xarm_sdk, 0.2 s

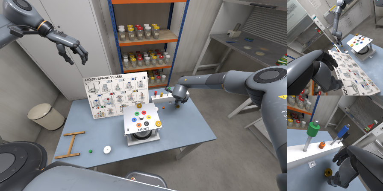R 646 -168 57, -1 1 -100, 78 -63 -1, 44, tips 17 17 123, 26 77 124, 6 77 124, -13 40 67. L 523 421 411, 0 0 -100, -34 94 0, 40, tips 16 -18 123, 26 -75 125, 6 -75 125, -13 -40 67. Base. Head 10 48. Camera 128 14 670, 66 12 -74, 18 -98 0
right.set_servo_cartesian([645.5, -167.5, 57.5, -179.2, 0.2, 50.9])
right.set_gripper_position(390)
right.move_thumb(16.9, 16.5, 123.5)
right.move_index(26.3, 77.2, 124.4)
right.move_middle(5.6, 76.8, 124.2)
right.move_ring(-13.1, 40.0, 66.5)
left.set_servo_cartesian([523.1, 420.7, 411.1, -179.9, -0.1, -160.1])
left.set_gripper_position(353)
left.move_thumb(16.5, -18.4, 123.4)
left.move_index(26.1, -74.7, 124.7)
left.move_middle(5.6, -74.8, 124.9)
left.move_ring(-13.1, -40.4, 66.5)
base.move(0.0, 0.0, 0.0)
head.move(10.3, 48.0)

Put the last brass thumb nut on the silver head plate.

right.set_servo_cartesian([645.7, -167.5, 47.3, -179.6, 0.6, 50.9])
right.set_gripper_position(312)
right.move_thumb(16.9, 21.5, 123.5)
right.move_index(26.3, 73.2, 124.3)
right.move_middle(5.6, 72.8, 124.2)
right.move_ring(-13.1, 40.0, 66.6)
left.set_servo_cartesian([523.0, 420.7, 411.2, -179.9, -0.1, -160.1])
left.set_gripper_position(357)
left.move_thumb(16.6, -17.6, 123.2)
left.move_index(25.9, -74.9, 124.7)
left.move_ring(-13.3, -40.4, 66.6)
